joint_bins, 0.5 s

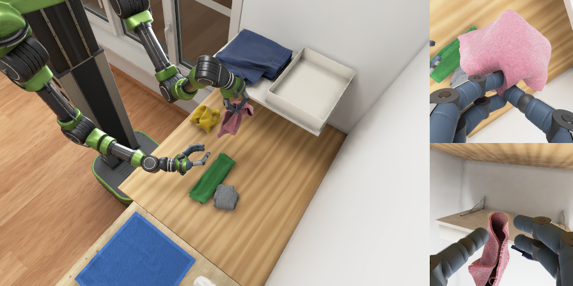R joints -17 3 84 109 -20 147, 584 94 177, 26 96 -11, -95 23 -23, 26, tips 0 -22 145, 12 21 147, -12 21 146. L joints -11 39 109 -47 -107 -146, 639 217 417, 19 15 -97, 58 79 23, 0, tips 0 11 144, 12 -6 147, -12 -1 146. Torso joints 672. Base. Camera 961 -372 1241, -30 43 -85, 77 64 5

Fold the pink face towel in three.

120 129 135 113 138 144 53 128 128 128 128 128 128 128 128 128 128 128 128 128 128 128 0 128 128 128 128 128 128 128 128 128 128 128 128 128
